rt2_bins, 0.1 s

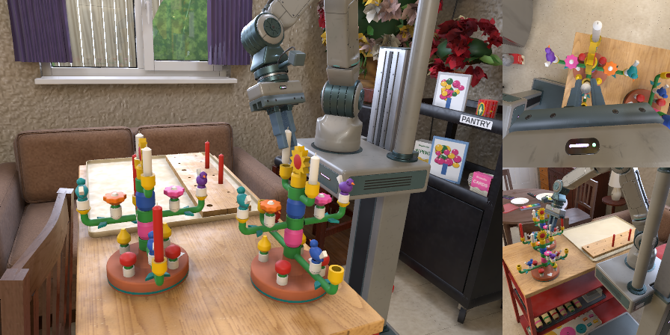R 409 362 290, -14 39 -91, 94 33 -1, 15. Base. Camera 741 1062 493, -33 -89 -32, -94 33 4

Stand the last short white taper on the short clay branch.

0 128 128 126 128 128 128 255 128 128 128
